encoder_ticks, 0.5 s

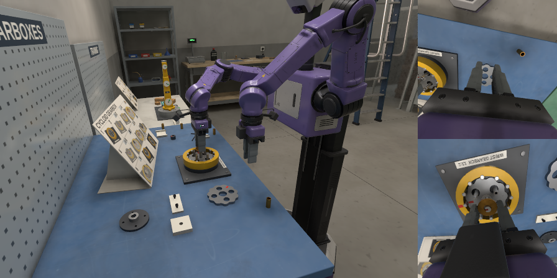R joints 105 1 71 66 82 96 31, 541 50 97, 0 0 -100, 0 100 0, 41. L joints 167 12 3 122 -3 -54 26, 420 260 132, 0 0 -100, 0 100 0, 23. Torso joints 718. Base. Camera 728 894 514, -23 -88 -41, -96 27 -3
3246,2061,2860,2797,2986,3142,2402,41,3947,2189,2078,3441,2012,1437,2348,23,718,0,0,2048

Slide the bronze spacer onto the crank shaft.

3201,2059,2847,2798,2970,3098,2427,31,3947,2189,2078,3442,2012,1437,2348,23,718,0,0,2048
